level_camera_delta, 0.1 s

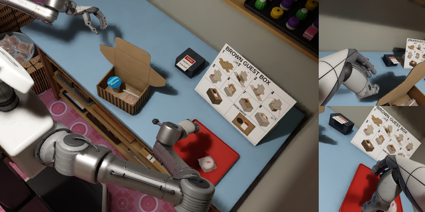R 211 1300 619, 6 100 4, 77 -7 63, 84, tips 11 1 133, 25 101 135, 7 101 135, -12 102 131. L -184 1149 1080, 52 71 -48, -67 -1 -74, 27, tips 15 -29 134, 25 -72 135, 6 -73 135, -11 -73 131. Base. Camera 2213, 7 86 50, 100 -8 0

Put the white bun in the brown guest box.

R542507467498502501501t500500500i500500499r500500500 L500500500500500500501t500500500i500499500m500501500 B500500500
